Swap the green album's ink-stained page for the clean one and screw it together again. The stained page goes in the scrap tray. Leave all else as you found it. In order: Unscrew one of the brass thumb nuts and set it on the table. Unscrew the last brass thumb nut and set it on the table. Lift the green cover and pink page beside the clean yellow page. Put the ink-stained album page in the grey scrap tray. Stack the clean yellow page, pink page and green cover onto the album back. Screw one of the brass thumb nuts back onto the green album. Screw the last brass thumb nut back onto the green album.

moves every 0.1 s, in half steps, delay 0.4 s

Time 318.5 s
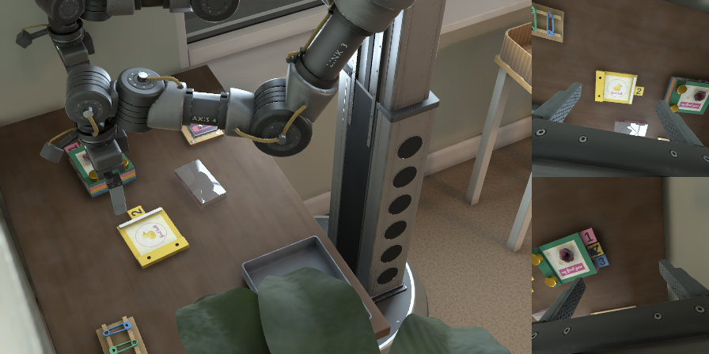C546 R400762567500600500456500590110e471717591 L429752486500600500456500590110e505710487

hold
B496500500
B484500500
B469500500
B455500500
B447500500
B442500500
B443500500
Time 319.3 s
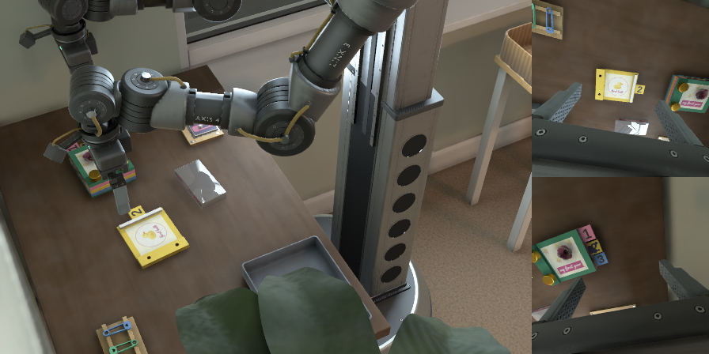C546 R402763569501600500456500590110e473717592 L432753487501600500456500590110e508710488

B450500501
B461500501
B474500500
B489500500
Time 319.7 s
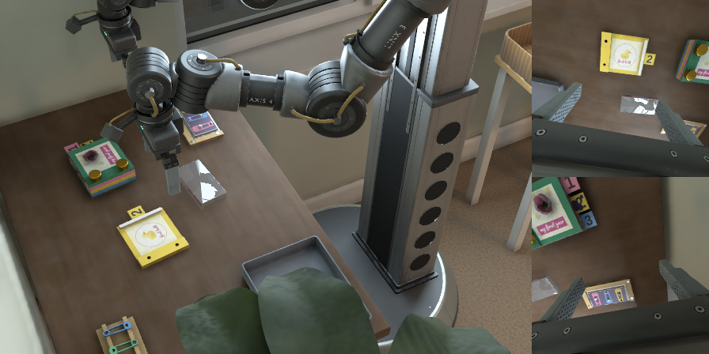C546 R425762580500600500456500590110e493717602 L454751498500600500456500590110e527710498

B499500505
B501500514
B500500525
R503498498 L504498500 B500500536
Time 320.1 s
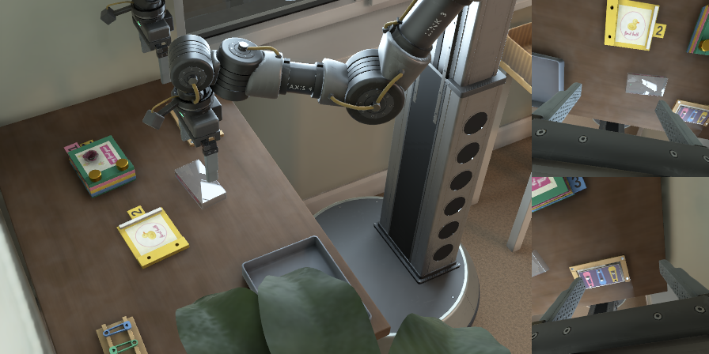C546 R439762587500600500456500590110e509717610 L468751505499600500456500590110e543710506

L507496500 B500500545
B500500553
L501502497 B500500560
R498502497 B500500566
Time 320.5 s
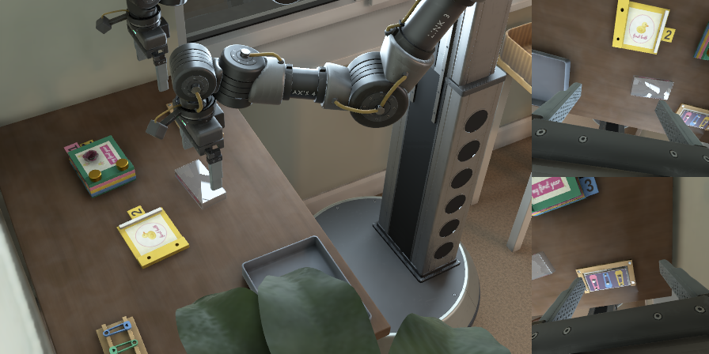C546 R437762579500600500451500587110e508717607 L470752499500600500451500587110e546710505

B500500572
B500500576
B500500580
L502500499 B500500580
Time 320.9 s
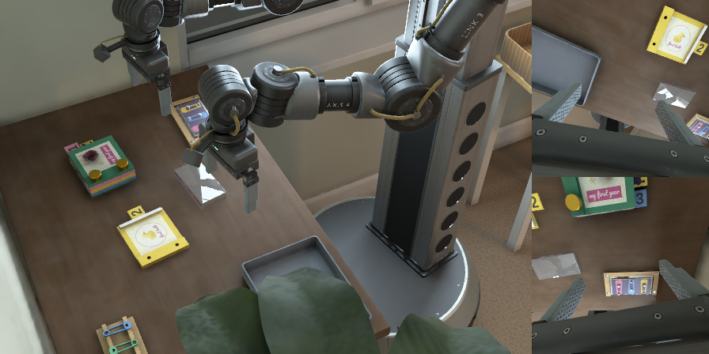C546 R438762556500600500437500578110e504717597 L485752483500600500437500578110e558710501

B500500580
B500500580
B500500576
B500500573
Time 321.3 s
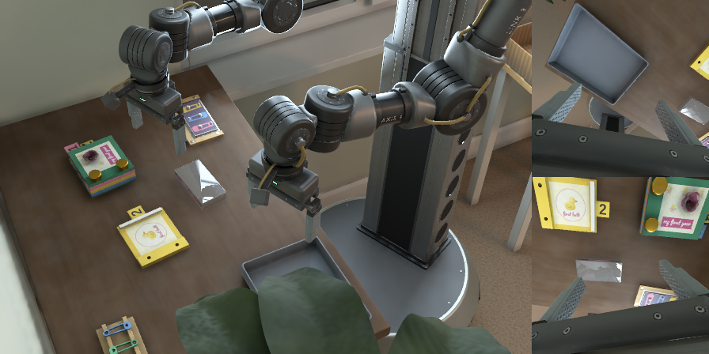C546 R447762525500600500421500561110e501717580 L509752465500600500421500561110e575710500

L500498500 B500500568
B500500560
B500500553
B500500544
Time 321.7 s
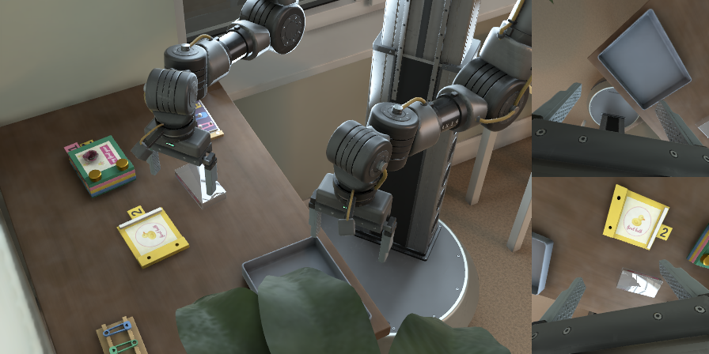C546 R462762497500600500409500541110e501717563 L537752453500600500409500541110e593710502

L498500501 B500500535
R498498501 B500500526
R497500502 L498500501 B500500516
R497500502 L496500500
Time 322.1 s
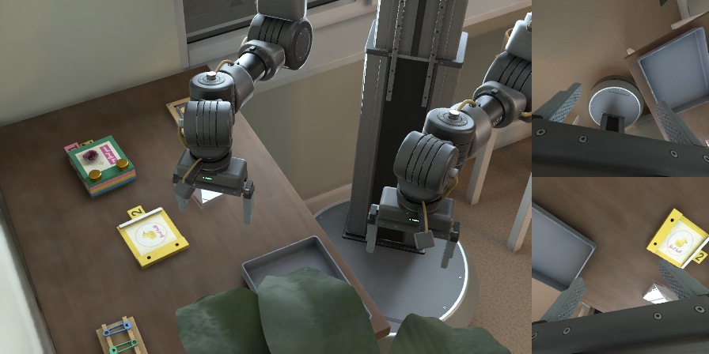C546 R478762478500600500403500524110e505717549 L559752448500600500403500525110e606710507

hold
L498498501
hold
hold
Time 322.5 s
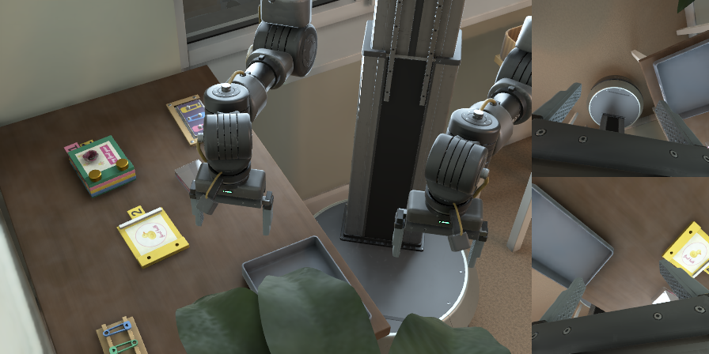C546 R484762472500600500402500518110e507717544 L568752447500600500402500518110e612710509

hold
hold
hold
R487502513500506500500
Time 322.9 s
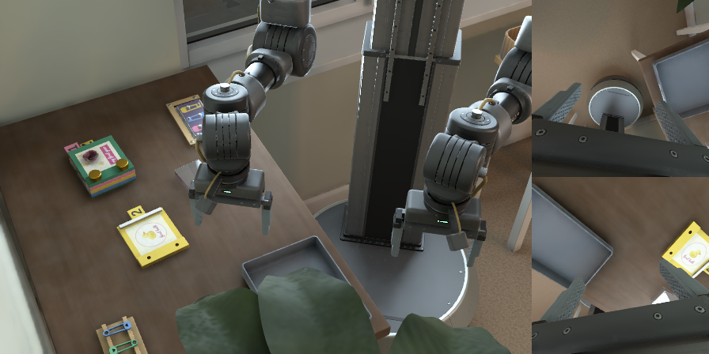C546 R484762472500600500402500518110e507717544 L567752447500600500402500518110e611710509

R472504527500514500500
R448510552500526500500
R428514570500536500500
R413518587500544500500
R409518592500548500500
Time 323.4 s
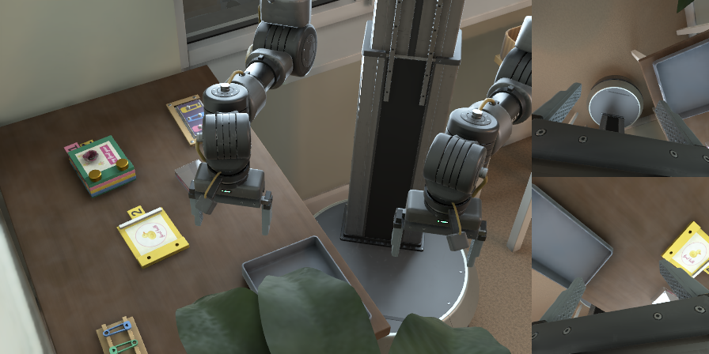C546 R483762473500600500402500519110e507717544 L567752447500600500402500518110e611710509

R407520593500550500500
R406522594501552502500
R406522591501552502500
R406524594501552502500
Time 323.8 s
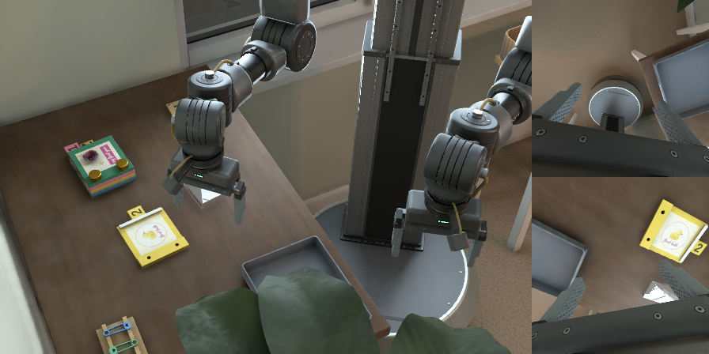C546 R470765485500600500408500540110e507719552 L567752447500600500402500518110e611710509

R406524594501552502500
R413522587501550502460
R441514559500544500460
R471506528500544500460
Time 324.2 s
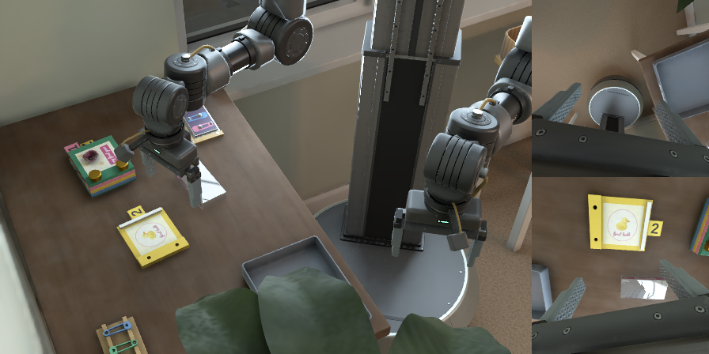C546 R452769503500600500428500569110e505720559 L567752447500600500402500518110e611710509

R489502512501560502460
R489502512501580502467
R485504517500596500500
R482504516500602500500
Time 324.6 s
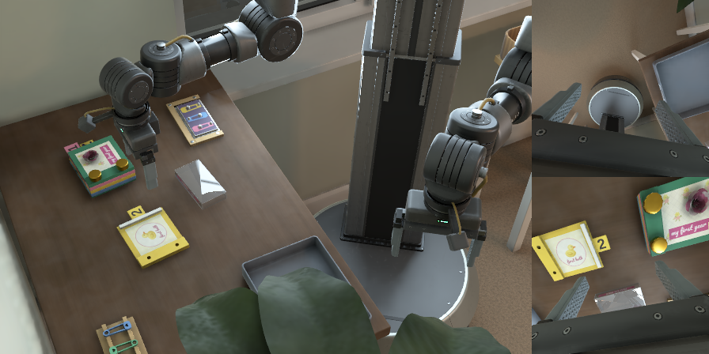C546 R436773520500600500455500589092e500720562 L567752447500600500402500518110e611710509

R482504516500606500500
R482504516500608500500
R485504517500608500500
R483504518500608500500
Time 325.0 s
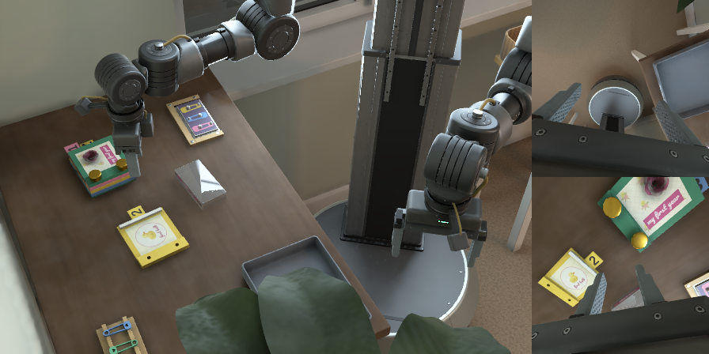C546 R433774522500600500503500600044e499720564 L567752447500600500402500518110e611710509

R483504518500606500500
R483504518502608499500
R482504516502604499500
R484504515501596502500
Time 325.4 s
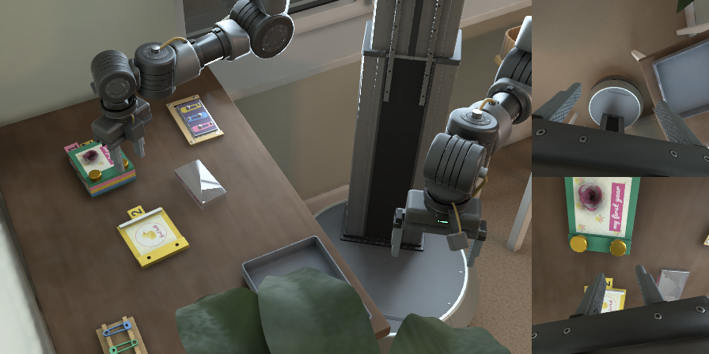C546 R429775526500600500570500572044e496720565 L567752447500600500402500518110e611710509

R489504512501574502500
R493500507500548500500
R495500503500524500500
R498500501
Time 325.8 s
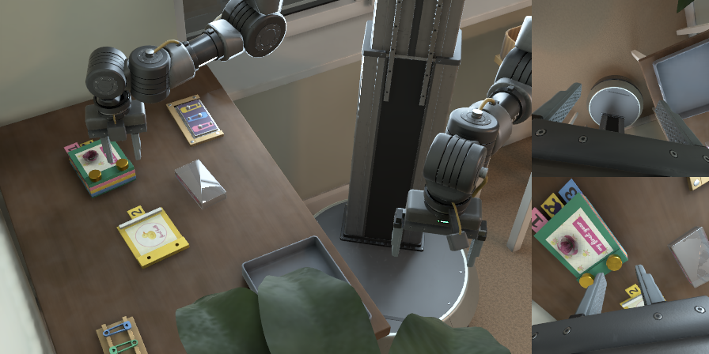C546 R426775529501600500600499508044e492720565 L567752447500600500402500518110e611710509

hold
R500498500500500500500
hold
R500500500500506500500
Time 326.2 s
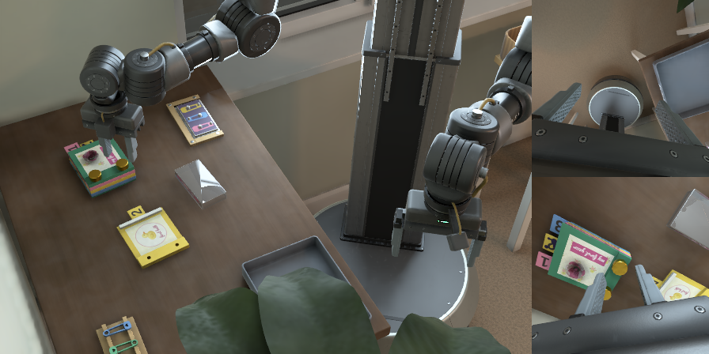C546 R424776531500600500595500470044e490719564 L567752447500600500402500518110e611710509

R500502500500518500500
R500502500500538500500
R500504500500560500500e498500497
R501506502500578500500
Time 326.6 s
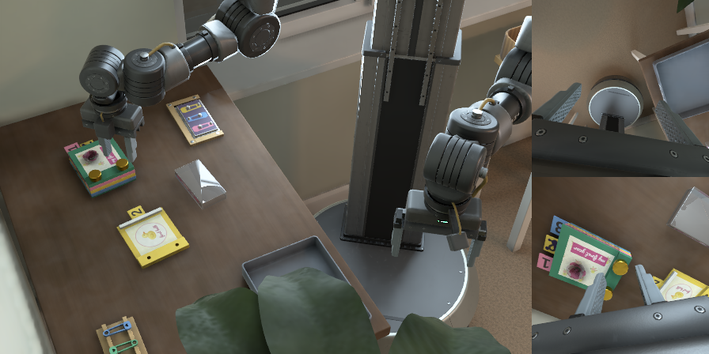C546 R424776531500600500595500469044e489719564 L567752447500600500402500518110e611710509

R503508501500590500500
R502512499500590500500
R500518500500576500500
R500520500502556499500
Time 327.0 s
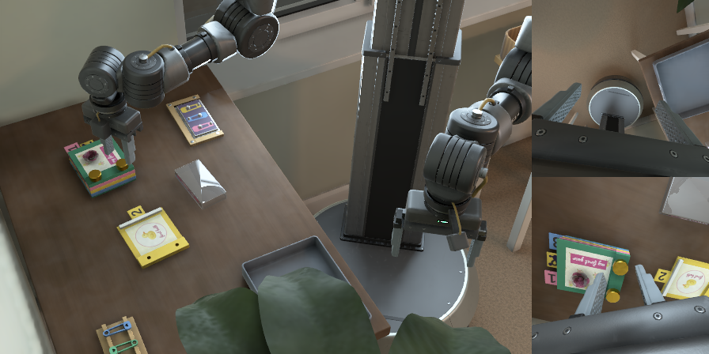C546 R424776531500600500582500442044e489719564 L567752447500600500402500518110e611710509

R500518500502532499500
R500512500500514500471
R501506502
R501502502
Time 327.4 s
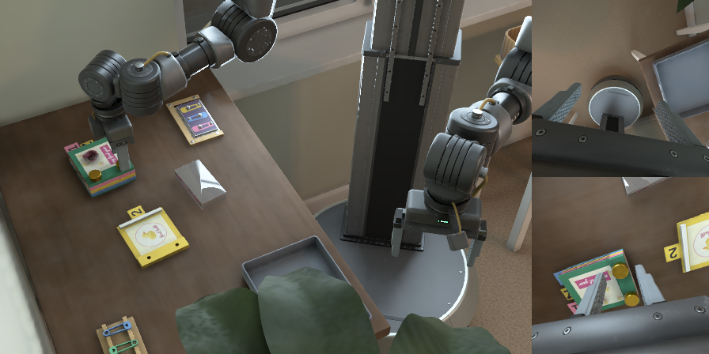C546 R424779531500600500538500408044e488719560 L567752447500600500402500518110e611710509

hold
hold
hold
R500504500
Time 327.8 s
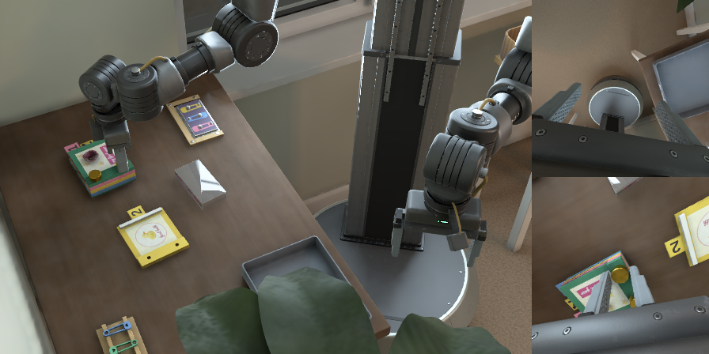C546 R424781531500600500529500404025e488718555 L567752447500600500402500518110e611710509

R500508500
R500512500
hold
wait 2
R500512500502494499500
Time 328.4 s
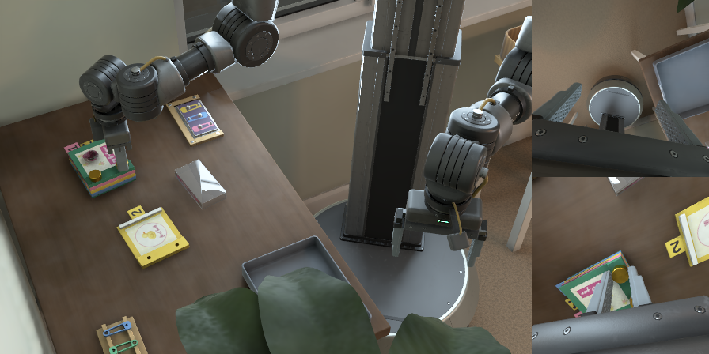C546 R424781531500600500529500404024e489718555 L567752447500600500402500518110e611710509

R500514500502488499500
R500516500500480500500
R500516500500474500500
R500518500500466500500
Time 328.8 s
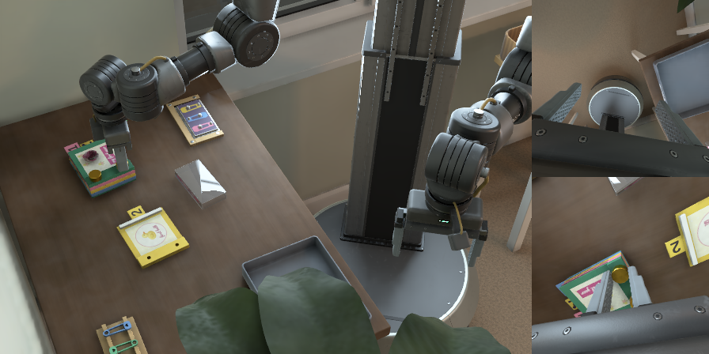C546 R424781531500600500529500404024e489718555 L567752447500600500402500518110e611710509

R500518500502460499500
R500518500502452499500
R500518500502448499500
R500518500500462500500
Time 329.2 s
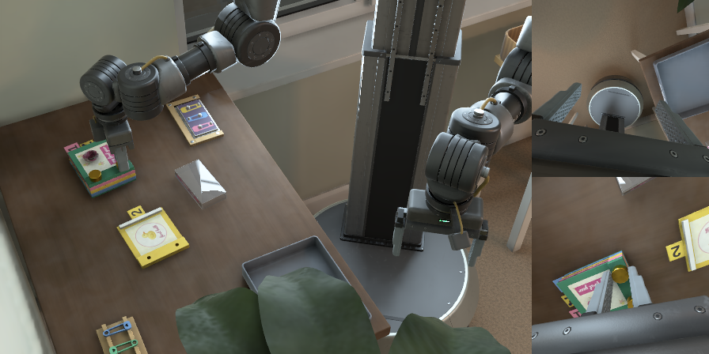C546 R424782531500600500539500408024e489718555 L567752447500600500402500518110e611710509

hold
hold
hold
R500512500501472497500
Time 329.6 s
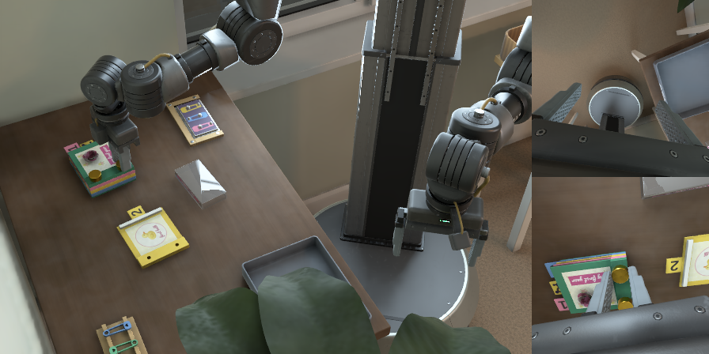C546 R424782531499600500564500423024e490719557 L568752447500600500402500518110e611710509

R500508500501442497500
R500506500502410499500
R500506500500390500500
R500506500500380500500
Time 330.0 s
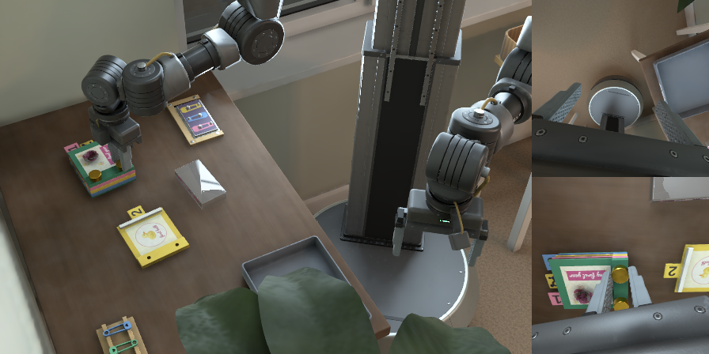C546 R424782531499600500569500428024e491719558 L567752447500600500402500518110e611710509

R500506500500378500500
R500506500500376500500
R500506500500376500500
R500506500500376500500
